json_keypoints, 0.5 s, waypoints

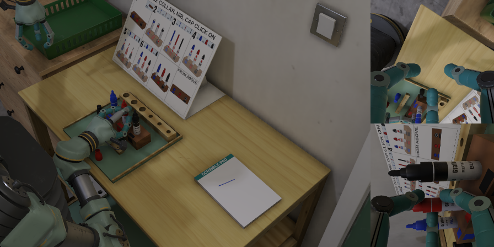R 516 77 96, 96 24 -12, -22 46 -86, 27, tips 0 -21 147, 18 10 147, -20 12 147. L 436 406 219, 0 0 -100, 51 86 0, 40, tips 0 28 147, 24 -14 146, -24 -14 147. Base. Camera -2 -765 1065, 47 51 -72, 74 -67 1
{"right": {"points": [400.3, 47.2, 110.2, 521.1, 65.8, 116.0, 510.5, 87.4, 75.5], "thumb": [0.0, -20.9, 146.8], "index": [18.1, 10.4, 146.9], "middle": [-19.8, 11.5, 147.1]}, "left": {"points": [435.5, 406.4, 338.8, 450.9, 432.0, 218.9, 420.4, 380.9, 218.8], "thumb": [0.0, 28.0, 146.6], "index": [23.9, -13.7, 146.5], "middle": [-24.1, -13.6, 146.8]}, "base": [0.0, 0.0, 0.000]}

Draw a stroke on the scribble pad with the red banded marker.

{"right": {"points": [400.4, 47.2, 110.0, 519.0, 70.3, 107.4, 512.8, 82.9, 83.6], "thumb": [0.0, -12.8, 142.7], "index": [9.5, 6.5, 142.1], "middle": [-8.7, 4.4, 140.9]}, "left": {"points": [435.6, 406.4, 338.8, 451.0, 432.0, 218.8, 420.4, 380.9, 218.8], "thumb": [0.0, 28.1, 146.5], "index": [24.1, -13.7, 146.4], "middle": [-24.2, -13.6, 146.8]}, "base": [0.0, 0.1, 0.000]}
